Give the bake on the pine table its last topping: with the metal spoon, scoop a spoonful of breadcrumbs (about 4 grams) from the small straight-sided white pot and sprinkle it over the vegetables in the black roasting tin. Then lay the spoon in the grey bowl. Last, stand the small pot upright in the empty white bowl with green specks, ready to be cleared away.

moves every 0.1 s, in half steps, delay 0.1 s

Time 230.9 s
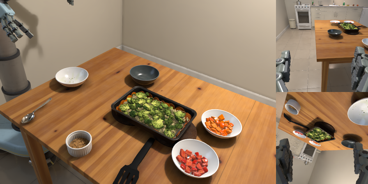C536 R396595465563573475496535594104e287537449 L414603647575507434434502425104e316554649

hold
R505500493505508497500
R514502479513520496500
R525504465523536493500
R534504456529548490500
R539504452532554488500
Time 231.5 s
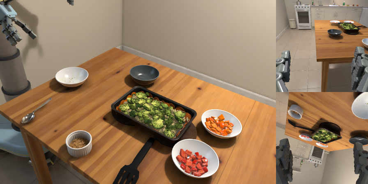C536 R399595460562574473514524596104e292537443 L414603647575507434434502425104e316554649

R539502452531556487500
R536502451531556487500
R536502451530558485500
R536502451531558482500
R534502452531558482500
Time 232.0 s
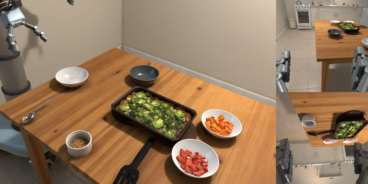C536 R409596447555576465560494580104e308536430 L414603647575507434434502425104e316554649

R534502452530556483500
R534500452529556481500
R535500454529556481500
R533500454530556480500
R533502454530556480500
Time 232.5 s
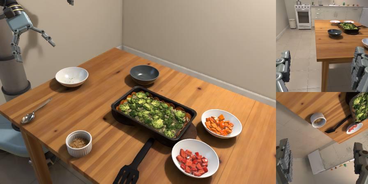C536 R418596435548577459586466538104e321532421 L414603647575507434434502425104e316554649

R532502453530556480500
R532502453530556480500
R532500453530554480500
R533500454530554480500
R533500454531554482500
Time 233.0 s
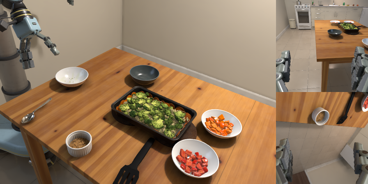C536 R426597423542581458584448483104e332527415 L414603647575507434434502425104e316554649

R533500454531556482500
R533500454533556481500
R531500455531556482500
R532500453531554482500
R533500454532554484500
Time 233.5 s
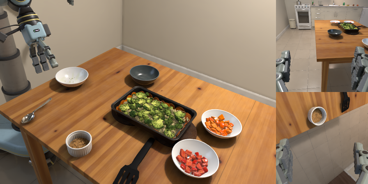C536 R434597412536586462554448433104e341522412 L414603647575507434434502425104e316554649

R533500454532554484500
R531500455532556484500
R531500455531556487500
R531498455531556487500
R532498457531556487500
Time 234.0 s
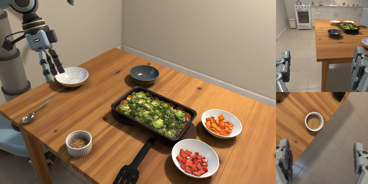C536 R443597400531591472508468406104e348521412 L414603647575507434434502425104e316554649

R531500455531556487500
R532500457532556488500
R530498461529550490500
R522498469522540491500
R513498480513526494500
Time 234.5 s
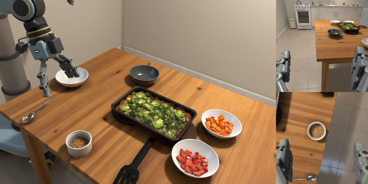C536 R451597390530594483461496408104e357524416 L414603647575507434434502425104e316554649

R504498491
R501498497500502500500
R500500500
hold
hold
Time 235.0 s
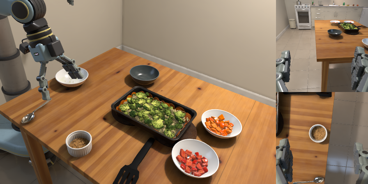C536 R452597388530594484453500412104e359525417 L414603647575507434434502425104e316554649

R500504500e499506498 L500506500e500506500
R500516500e499516498 L500516500e500518500
R500530500e499530498 L500530500e498530501
R500540500e499540498 L500540500e498540501
R500550500e500548500 L500550500e502546499
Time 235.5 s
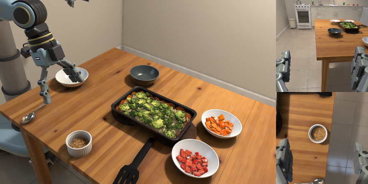C536 R452601388530594484454500411104e359528417 L414608647575507434434502425104e316557649

R500558500e503554505 L500558500e510550497
R500556500e502552504 L500556500e510548497
R500550500e501548502 L498550501e504546498
R498544501e499544498 L497546499e500544500
R498542501e499542498 L497542499e498544501
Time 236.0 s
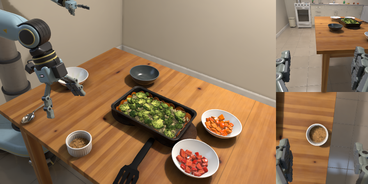C536 R452615388530594484454500411104e360541417 L414621647575507434434502425104e318569648

R500542500e499542498 L500542500e498544501
R500544500e499544498 L500544500e500544500
R500542500e499542498 L500544500e498544501
R500542500e499542498 L500544500e498544501
R500542500e499542498 L500544500e498544501
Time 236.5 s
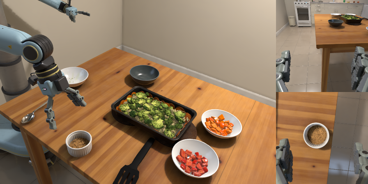C536 R452626388530594484454500411104e360551417 L414632647575507434434502425104e318580648

R498544501e499544498 L500544500e498544501
R500544500e499544498 L500544500e498544501
R500546500e499544498 L498544501e498546501
R500546500e499544498 L498544501e498546501
R500544500e499542498 L500542500e498544501
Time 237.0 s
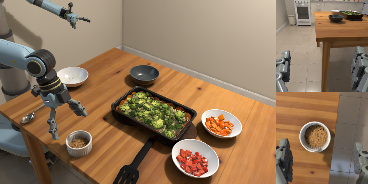C536 R452637388530594484454500411104e360563417 L414644647575507434434502425104e318592649

R500540500e500538496 L500540500e496544502
R500532500e498534492 L500534500e491542504
R500522500e497524490 L500524500e489532505
hold
hold
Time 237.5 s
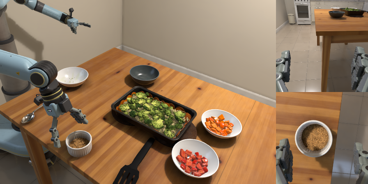C536 R452645388530594484454500411104e359572416 L414652647575507434434502425104e316602649

hold
hold
hold
hold
R509512513
R516526523
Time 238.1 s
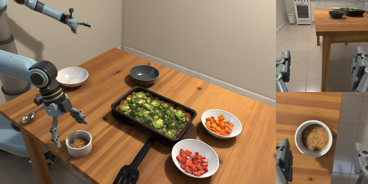C536 R452645388530594484454500411104e359572416 L414652647575507434434502425104e316602649

R523544520502500499500
R523552506
R520552499 L498500501
R514540497
R507522496
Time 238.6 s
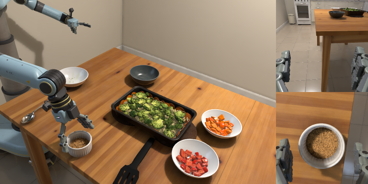C536 R457656391530594485454501411104e366581424 L414652647575507434434502425104e316602649

hold
hold
R500498500500500500479
hold
hold
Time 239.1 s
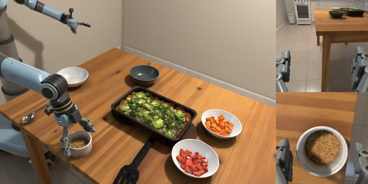C536 R457658390530594485454501411104e368582427 L414652647575507434434502425104e316602649

hold
hold
hold
R500500500499500498495
hold
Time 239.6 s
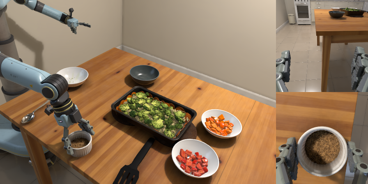C536 R458658390530594485454501411087e369582427 L414652647575507434434502425104e316602649

hold
hold
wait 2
R497476504
R496456513
R491450545500506500500
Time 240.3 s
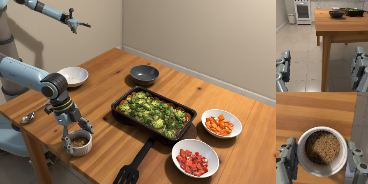C536 R457656391531594484454500411087e367582426 L414652647575507434434502425104e316602649

R486464579501510502500
R481478601501514502500
R481486606500514500500
R480490608500516500500
R480490608500516500500
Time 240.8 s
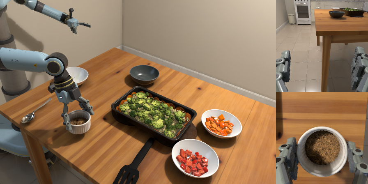C536 R454649411529594481445500416086e359582423 L414652647575507434434502425104e316602649

R480490608502516499500
R482490607502518499500
R483488605502520499500
R485490599506520499500
R487496569523514493500
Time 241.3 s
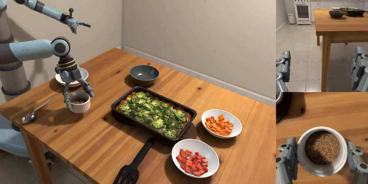C536 R449647438526594477433501426086e356594434 L414652647575507434434502425104e316602649

R493502535540506487500 L500498500
R496504509552500483500
R496502502554498482500
R498500501554498482500
R498498501554498482500
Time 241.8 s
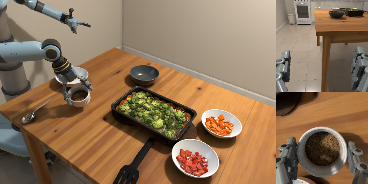C536 R448648445537592510432534435086e350587425 L414652647575507434434502425104e316602649

R499498498554500482500
R499498498550500484500
R501498497544502485500
R501498497539502485500
R501500497536500487500
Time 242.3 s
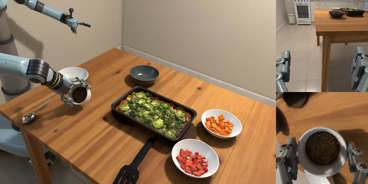C536 R448647445549574545440567456086e346576416 L414652647575507434434502425104e316602649

R501500497534500488500
R502500499534500488500
R500498500534502488500
R500498500526500489500
R500498500515500495500
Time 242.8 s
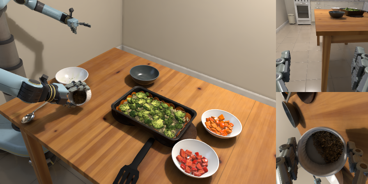C536 R448648445557552564448583479086e345581420 L414652647575507434434502425104e316602649

R501498502489500505500
R499500503464500513500
R498496501451500518500
R497496499448500517500
R499496498448500517500
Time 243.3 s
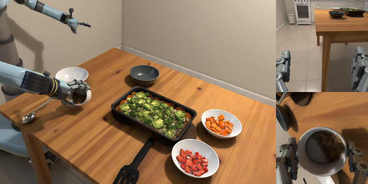C536 R448648445552568551442572462086e345578417 L414652647575507434434502425104e316602649

R501500497448500517500
R503504496448502517500
R503512496448502517500
R503518496446502518500
R503522496446502518500
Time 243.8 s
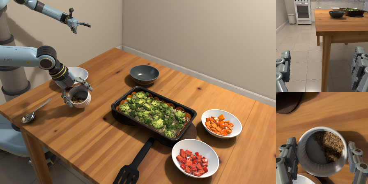C536 R448650445539591515433539437086e348582420 L414652647575507434434502425104e316602649

R502520499448502517500
R500522500451500518500
R498528501462500514500
R499532503478500509500
R498524501491500504500
